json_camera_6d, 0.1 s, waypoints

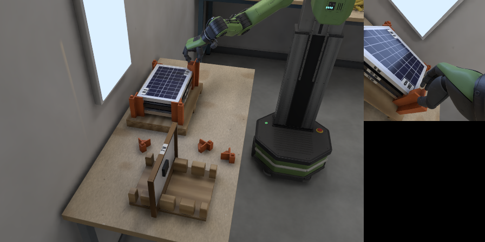R 55 -295 1551, 2 60 80, -97 -18 16, 24, tips 15 27 124, 23 66 125, 7 66 125, -10 40 66. Base. Camera 972, 0 -77 -64
{"arm": {"position": [0.055, -0.295, 1.551], "rotation": [-0.241, 0.780, -0.578, -0.970, -0.184, 0.156], "gripper": 0.024, "thumb": [0.015, 0.027, 0.124], "index": [0.023, 0.066, 0.125], "middle": [0.007, 0.066, 0.125], "ring": [-0.010, 0.040, 0.066]}, "base": [0.000, 0.000, 0.000]}

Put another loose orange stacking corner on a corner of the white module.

{"arm": {"position": [0.056, -0.299, 1.553], "rotation": [-0.239, 0.780, -0.578, -0.971, -0.180, 0.160], "gripper": 0.024, "thumb": [0.014, 0.027, 0.124], "index": [0.023, 0.066, 0.125], "middle": [0.007, 0.065, 0.125], "ring": [-0.010, 0.040, 0.066]}, "base": [0.021, 0.001, 0.062]}
